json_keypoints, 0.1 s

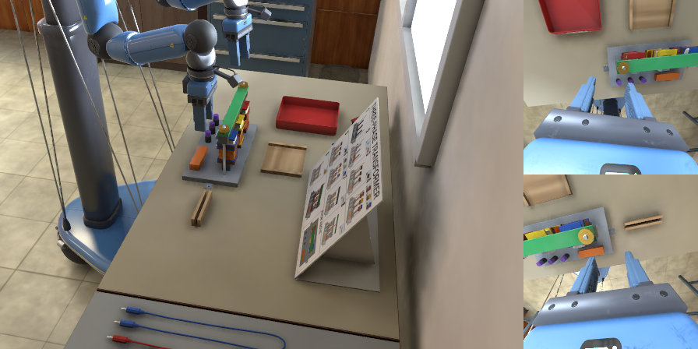R 411 -344 992, 0 0 -100, -2 -100 0, 50. L 438 -17 1022, 10 -6 -99, -27 -96 3, 53. Base. Camera 716 -1419 1672, -11 79 -61, 99 17 4
{"right": {"points": [411.1, -344.4, 1112.2, 412.0, -308.9, 992.4, 410.3, -378.8, 992.0]}, "left": {"points": [426.2, -9.8, 1141.0, 428.4, -52.2, 1023.0, 448.3, 18.0, 1020.7]}, "base": [0.0, 0.0, 0.000]}

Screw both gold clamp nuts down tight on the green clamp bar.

{"right": {"points": [370.7, -367.5, 1114.3, 371.6, -312.0, 994.6, 369.9, -421.9, 994.1]}, "left": {"points": [395.0, 23.4, 1158.8, 405.9, -42.1, 1045.2, 427.2, 63.4, 1037.7]}, "base": [-0.1, 0.1, 0.000]}
